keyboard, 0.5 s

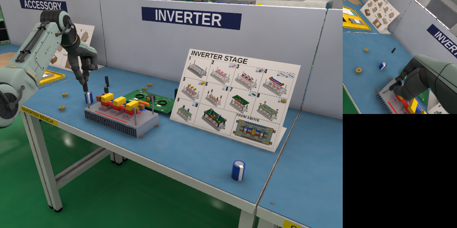R -337 342 950, 1 100 3, 23 -3 97, 4, tips 19 38 148, 22 69 150, 8 54 76, -13 51 67. Base. Camera 517, 0 46 89, 100 0 0

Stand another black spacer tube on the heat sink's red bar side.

> d1 f7 x4 thumb 1 0 0
